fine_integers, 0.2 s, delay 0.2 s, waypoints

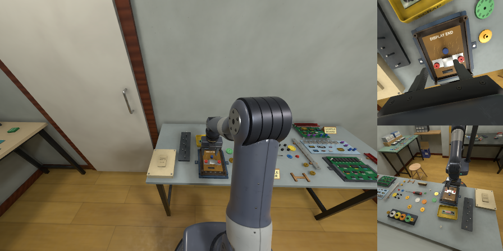R 495 37 900, 0 0 -100, -2 -100 0, 66. Base. Camera 26 155 1505, 77 1 -64, 2 -100 0
49492,3735,90021,31404,-329,21,6579,0,0,0

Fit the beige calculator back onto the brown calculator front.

49295,16734,91021,31398,-426,42,6579,10,14,8
